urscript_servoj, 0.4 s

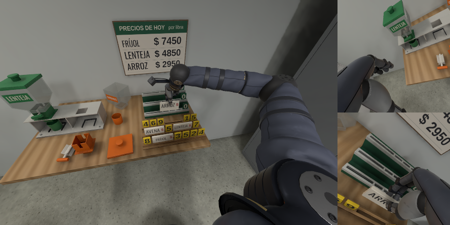R joints 96 62 -92 108 -121 77 -111, 575 -319 961, 0 0 -100, 94 -34 0, 3, tips 15 37 124, 24 55 125, 6 56 125, -9 41 58, -21 41 53. L joints -11 120 31 107 104 -65 33, 497 354 1147, 0 0 -100, -100 0 0, 96, tips 15 12 123, 21 -106 124, 4 -106 125, -13 -107 122, -28 -104 102. Torso joints 625. Base. Head -31 41. Camera 122 -43 1345, 65 -39 -65, -51 -86 0
servoj([1.6779, 1.0799, -1.6140, 1.8829, -2.1066, 1.3457, -1.9359]) # right
rq_move(247) # right
set_thumb([0.015, 0.037, 0.124]) # right
set_index([0.024, 0.055, 0.125]) # right
set_middle([0.006, 0.056, 0.125]) # right
set_ring([-0.009, 0.041, 0.058]) # right
set_little([-0.021, 0.041, 0.053]) # right
servoj([-0.1887, 2.0889, 0.5377, 1.8633, 1.8166, -1.1383, 0.5752]) # left
rq_move(0) # left
set_thumb([0.015, 0.012, 0.123]) # left
set_index([0.021, -0.106, 0.124]) # left
set_middle([0.004, -0.106, 0.125]) # left
set_ring([-0.013, -0.107, 0.122]) # left
set_little([-0.028, -0.104, 0.102]) # left
set_torso([0.625])
set_base([0.000, 0.000, 0.0000])
set_head([-0.5374, 0.7131])

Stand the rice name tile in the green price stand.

servoj([1.6272, 0.8198, -1.6140, 1.5796, -2.1446, 1.2874, -1.9498]) # right
rq_move(255) # right
set_thumb([0.017, 0.053, 0.119]) # right
set_index([0.022, 0.047, 0.122]) # right
set_middle([0.006, 0.048, 0.121]) # right
set_ring([-0.010, 0.042, 0.057]) # right
set_little([-0.021, 0.041, 0.052]) # right
servoj([-0.1872, 2.0886, 0.5377, 1.8648, 1.8165, -1.1391, 0.5761]) # left
set_base([0.000, 0.000, 0.0001])
